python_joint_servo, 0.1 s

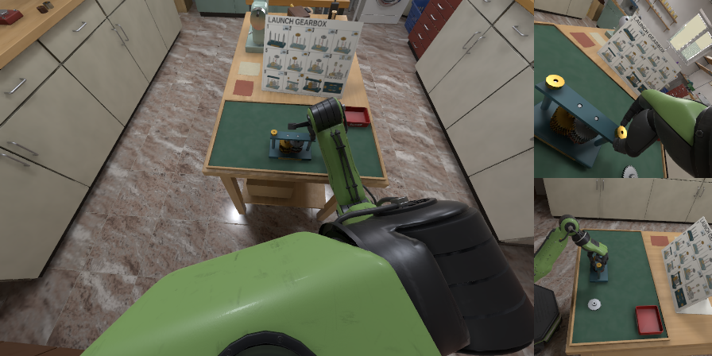R joints 13 22 123 -103 20, 485 -305 128, -3 -16 -99, 93 -37 3, 14, tips 16 27 124, 15 68 125, 7 45 63, -10 43 56. Torso joints 685. Base. Camera 111 -18 639, 43 -13 -89, -29 -96 0
arm.servo_j([0.221, 0.384, 2.149, -1.792, 0.354])
arm.gripper.move(0.014)
arm.move_thumb(0.016, 0.027, 0.124)
arm.move_index(0.015, 0.068, 0.125)
arm.move_middle(0.007, 0.045, 0.063)
arm.move_ring(-0.010, 0.043, 0.056)
torso.move(0.685)
base.move(0.000, 0.000, 0.000)

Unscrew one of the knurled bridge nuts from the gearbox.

arm.servo_j([0.180, 0.422, 2.178, -1.802, 0.867])
arm.gripper.move(0.017)
arm.move_thumb(0.016, 0.025, 0.124)
arm.move_index(0.015, 0.069, 0.125)
arm.move_middle(0.007, 0.043, 0.071)
arm.move_ring(-0.010, 0.041, 0.062)
